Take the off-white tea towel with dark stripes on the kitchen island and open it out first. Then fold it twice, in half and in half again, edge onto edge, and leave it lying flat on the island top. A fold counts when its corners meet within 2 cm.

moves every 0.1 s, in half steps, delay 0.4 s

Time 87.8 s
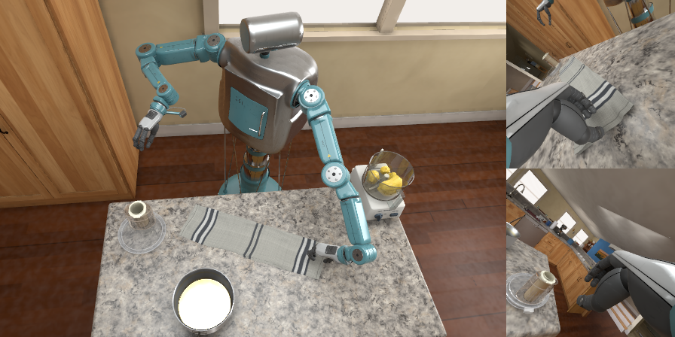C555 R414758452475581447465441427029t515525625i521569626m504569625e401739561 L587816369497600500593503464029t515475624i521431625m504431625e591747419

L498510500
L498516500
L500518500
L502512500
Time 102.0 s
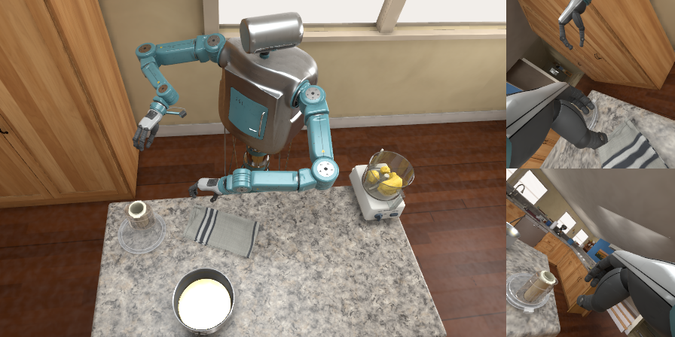C555 R414758452475581447465441427029t515525625i521569626m504569625e401739561 L474784415477597496595522479052t515487625i521420625m504420625e579737414

L518488503500498500500
hold
hold
L500532490502504500500
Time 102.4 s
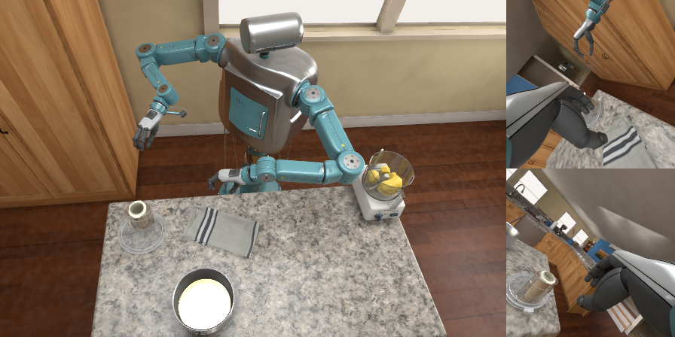C555 R414758452475581447465441427029t515525625i521569626m504569625e401739561 L492771417473596495596526487052t515487625i521420625m504420625e599731419

L503564482504506500500
L505580478506508500500
L505578476506508500500e496526502
L507576478506508500500e488524499
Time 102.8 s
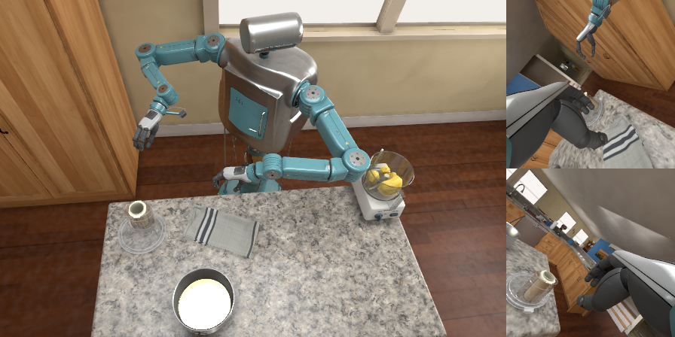C555 R414758452475581447465441427029t515525625i521569626m504569625e401739561 L494770418473596494596526488052t515487625i521420625m504420625e601730419

L505576478504508502500
L505578478504506502500
L505578478504506500500
L507572480504506500500
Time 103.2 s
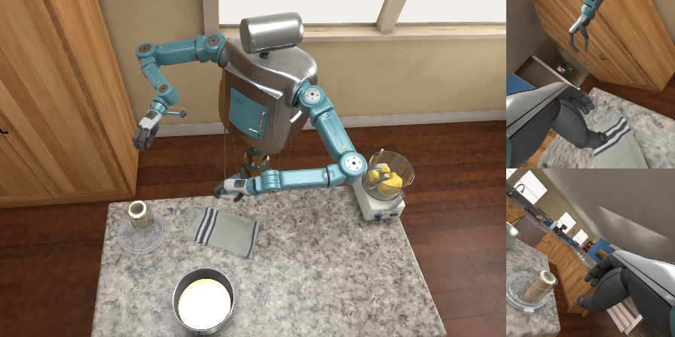C555 R414758452475581447465441427029t515525625i521569626m504569625e401739561 L495785414473596499595527484052t515487625i521420625m504420625e600736420

L505566484504506500500
L504556490502504500500
L504546496
L504532498
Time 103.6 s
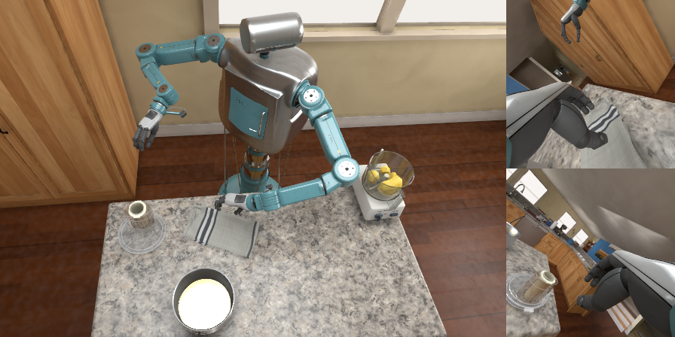C555 R414758452475581447465441427029t515525625i521569626m504569625e401739561 L496801409472596505594528480052t515487625i521420625m504420625e597743420

L504522498
L506510498
L510504496
L514500495
